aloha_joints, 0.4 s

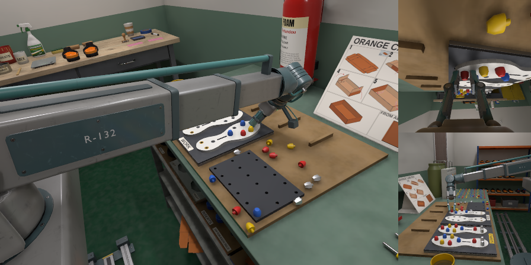R joints -11 79 138 134 36 -83 -99, 721 268 55, -15 57 -81, -97 -26 0, 22. Torso joints 706. Base. Camera 252 -359 525, 31 78 -54, 89 -44 -12
[-0.195, 1.383, 0.138, 0.134, 0.630, -1.457, -1.735, 0.23, 0.706, 0.000, 0.000, 0.000]

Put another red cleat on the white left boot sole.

[-0.222, 1.406, 0.136, 0.132, 0.537, -1.448, -1.689, 0.34, 0.706, 0.000, 0.000, 0.000]
